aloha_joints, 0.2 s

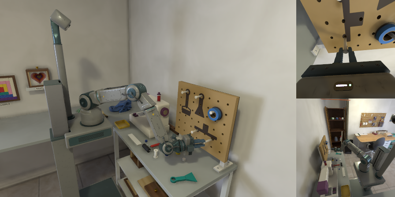R joints 57 68 -6 82 -44 -71 116, 548 -575 179, 95 -31 0, 0 -1 100, 17. Torso joints 602. Base. Camera -165 -1123 722, 50 81 -31, 85 -52 1
[0.997, 1.182, -0.113, 1.431, -0.770, -1.242, 2.019, 0.15, 0.602, 0.000, 0.000, 0.000]

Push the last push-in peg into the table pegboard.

[0.991, 1.180, -0.110, 1.427, -0.764, -1.233, 2.019, 0.00, 0.602, 0.000, 0.000, 0.000]
